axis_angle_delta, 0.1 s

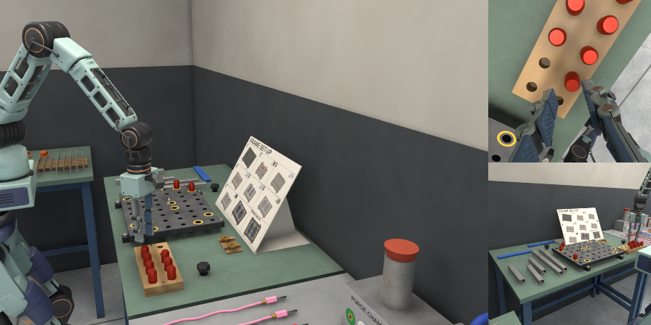R 388 -336 906, 0 1 -100, -74 -68 -1, 34. Base. Camera 215 -1489 1454, 37 88 -29, 92 -39 -1

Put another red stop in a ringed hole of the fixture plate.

position: -0.3 -0.3 -1.2; rotation: -0.95 0.25 -0.19 0.3
